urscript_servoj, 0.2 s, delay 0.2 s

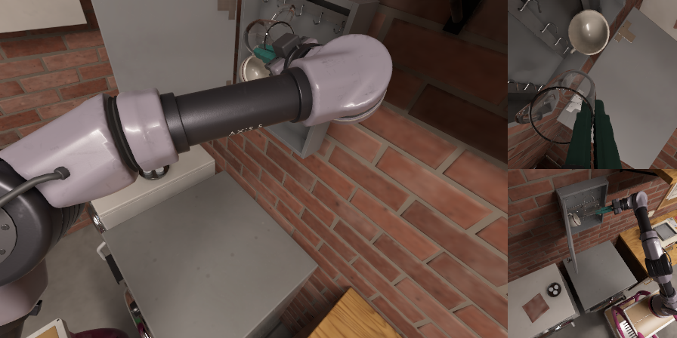R joints -39 36 -69 66 -31 -115 105, 888 167 706, 29 93 -24, -86 14 -49, 3. Camera 526 -192 903, 51 47 -72, 75 -65 11
servoj([-0.6870, 0.6367, -1.1972, 1.1480, -0.5430, -2.0128, 1.8306])
rq_move(247)

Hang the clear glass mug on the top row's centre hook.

servoj([-0.6344, 0.6841, -1.1655, 1.0506, -0.5230, -1.9520, 1.8571])
rq_move(255)
